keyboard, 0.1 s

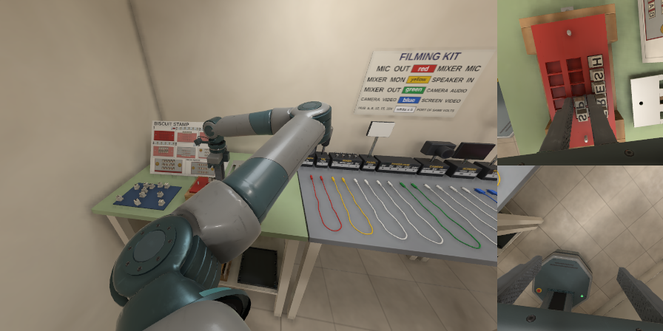R 445 270 56, 0 100 0, 50 0 -87, 128. L -125 454 603, 0 100 0, 15 0 99, 25. Base. Head 60 31. Camera 527, 0 51 86, 100 0 0

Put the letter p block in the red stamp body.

L> r5
